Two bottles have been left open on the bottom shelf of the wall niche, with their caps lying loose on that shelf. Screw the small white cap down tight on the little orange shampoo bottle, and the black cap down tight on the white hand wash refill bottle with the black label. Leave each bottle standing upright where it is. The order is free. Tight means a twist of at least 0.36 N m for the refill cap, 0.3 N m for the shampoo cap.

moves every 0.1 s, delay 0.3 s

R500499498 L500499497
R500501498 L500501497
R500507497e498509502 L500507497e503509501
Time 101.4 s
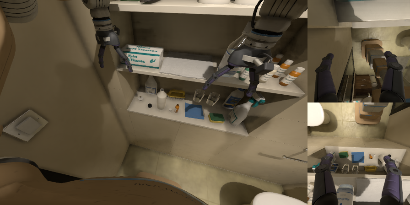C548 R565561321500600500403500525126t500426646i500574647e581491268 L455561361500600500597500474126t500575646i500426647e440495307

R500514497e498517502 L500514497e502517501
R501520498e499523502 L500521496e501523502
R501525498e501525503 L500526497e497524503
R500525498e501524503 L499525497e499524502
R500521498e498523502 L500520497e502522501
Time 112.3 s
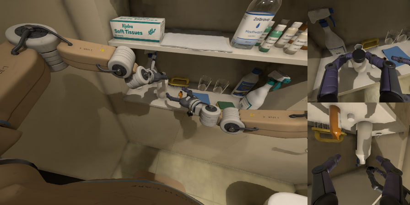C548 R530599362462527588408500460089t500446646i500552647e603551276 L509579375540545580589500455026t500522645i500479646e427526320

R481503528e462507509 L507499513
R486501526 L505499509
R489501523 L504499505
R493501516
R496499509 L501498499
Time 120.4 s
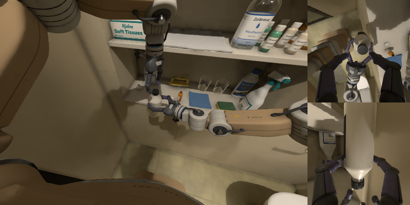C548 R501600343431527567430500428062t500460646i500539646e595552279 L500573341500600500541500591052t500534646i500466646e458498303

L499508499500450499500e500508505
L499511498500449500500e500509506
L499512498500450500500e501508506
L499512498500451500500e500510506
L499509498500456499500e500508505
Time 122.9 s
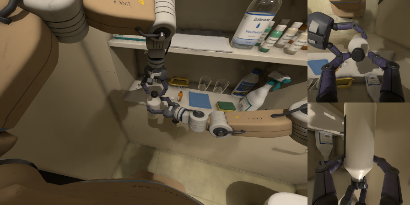C548 R500600341429527565432500427062t500460646i500539646e595552279 L500583341496600503403496522041t500530646i500472646e458503307

Lt500494500i500505500
Lt500494500i500505500
Lt500498500i500501500
Lt500495498i500509497
L499499498t500489496i500518494
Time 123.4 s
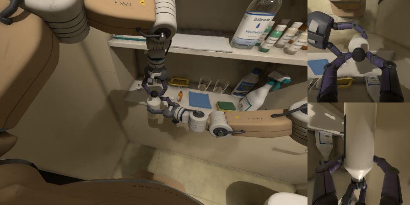C548 R500600341429527565432500427062t500460646i500539646e595552279 L500583341496600503403496522032t500524646i500476647e458503307

Lt500485494i500524491
L499499498500502500500
L499499498500511500500t500484494i500523491
L499499498499524501500
L499499498499539502500
L499499498499549502500
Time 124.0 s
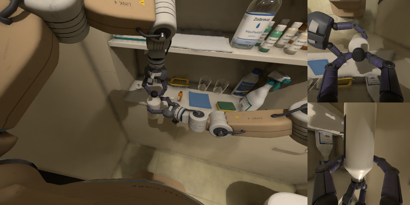C548 R500600341429527565432500427062t500460646i500539646e595552279 L500583341496600503403496523027t500522646i500478646e458503307

L499499498498554502500
L499498499498555502500
L499499499498555502500e503497497
L499499499498556502500e502500499
L499499498498556502500e502502501
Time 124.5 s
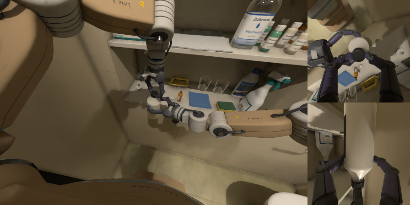C548 R500600341429527565432500427062t500460646i500539646e595552279 L500583341496600504440495580027t500522646i500478646e458500304

L499499498498556502500e502503501
L499499498498556502500e502503501
L499499498498555502500
L499499499499556502500e502502501
L499498499499555502500
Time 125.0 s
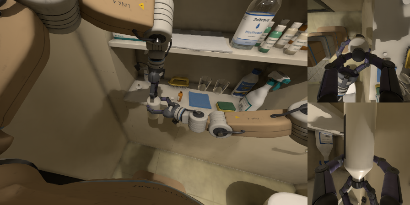C548 R500601341429527565432500427062t500460646i500539646e595552279 L500584341496600503536498593027t500522646i500478646e459499304

L499499499498556502500e501503501
L499499498498556502500e502504501
L499499499498555502500e501504502
L499499499498556502500e502503501
L500499499498556502500e502503501
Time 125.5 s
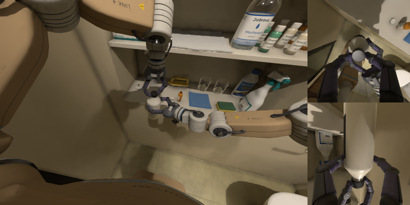C548 R500601341429527565432500427062t500460646i500539646e595552279 L500584341496600504598503521027t500522646i500478646e459498303

L500499498498555502500
L500498499498546502500
L499498499499534501500
L499499499499519500500
L499499499
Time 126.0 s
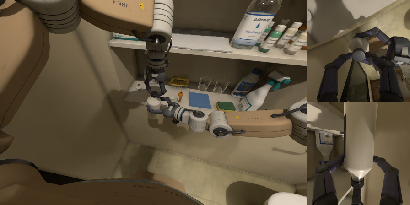C548 R500601341429527565432499427062t500460646i500538646e595552279 L500584341496600504571505430027t500522646i500478646e459498303

hold
hold
Lt500488496i500518494
Lt500496499i500506498
Lt500501500i500499500
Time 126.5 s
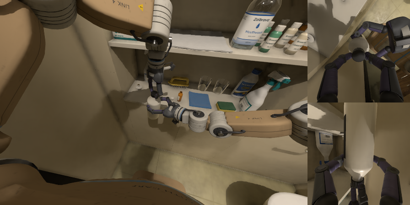C548 R500601341429527565432499427062t500460646i500538646e595552279 L500584341496600503546504411027t500522646i500478646e459497302

Lt500503500i500497500
Lt500504500i500495500
Lt500509500i500490500
Li500493500
Lt500505500
hold
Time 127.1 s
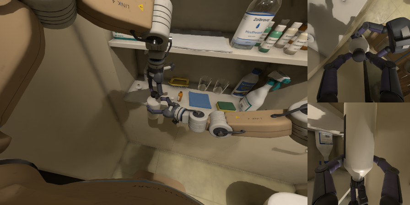C548 R500601341429527565432499427062t500460646i500539646e595552279 L500584341496600503546504411034t500526646i500475646e459497302

hold
L499499498501497500500
L499499498501478499500
L499499498502458498500
L499499499502448498500
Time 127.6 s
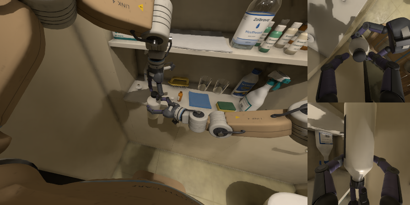C548 R500601341429527565432500427062t500460646i500539646e595552279 L500584341496600503546504411048t500533646i500468647e459497302

L499498499502446498500
L499499498502445498500
L499499498502445498500
L499499498502445498500
L499499498502446498500e504506502
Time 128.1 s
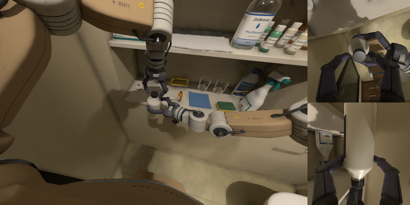C548 R500601341429527565432500427062t500460646i500539646e595552279 L500584341497600504592505461048t500533646i500468647e458500305

L499499498502446498500e505502500
L499499498502446498500e505502500
L500499498502446498500e505503500
L499499499502446498500e504502499
L499499499502445498500e504501499
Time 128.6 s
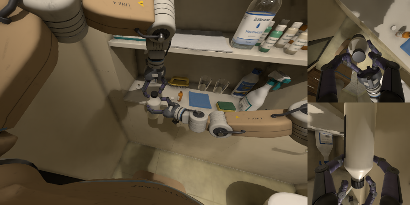C548 R500600341429527565432500427062t500460646i500539646e595552279 L500584341497600504584501555048t500533646i500468647e458503307

L499499498502445498500
L499499498502444498500e503503501
L499499498502445498500e503501499
L499498498502445498500e503500498
L499499498502447498500e503503500
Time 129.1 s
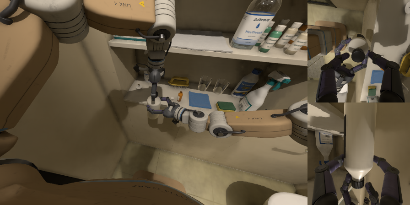C548 R500601341429527565432500427062t500460646i500539646e595552279 L500584341496600504501496600048t500533646i500468647e458503307

L499499499502454498500e503502500
L499499499501467498500
L499499498501481499500
L499499498
hold
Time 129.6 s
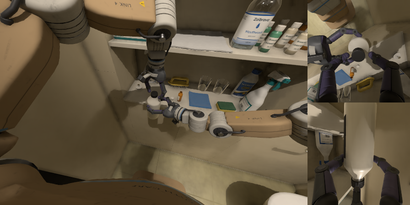C548 R500601341429527565432500427062t500460646i500539646e595552279 L500584341496600504421495561048t500533646i500468647e458503307

hold
hold
Lt500495500i500505500
L499498497
Lt500495500i500505500
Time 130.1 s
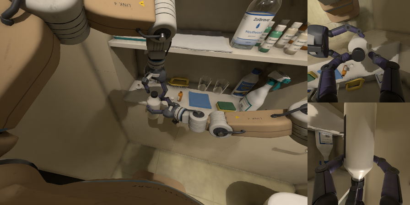C548 R500601341429527565432500427062t500460646i500539646e595552279 L500584341496600504412495547048t500533646i500468647e458503307

L499499498t500495500i500505500
Lt500495500i500505500
Lt500495500i500505500
Lt500495500i500505500
Lt500493498i500510497
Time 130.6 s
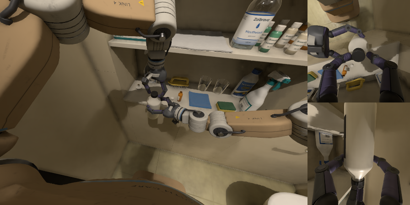C548 R500601341429527565432500427062t500460646i500539646e595552279 L500584341496600504412495547037t500527646i500474647e458503307

Lt500481492i500529488
Lt500469484i500544474
L499499498500502500500t500467482i500547471
L499498498499511500500t500467482i500548470
R500499499 L499498498499524501500t500470485i500545474
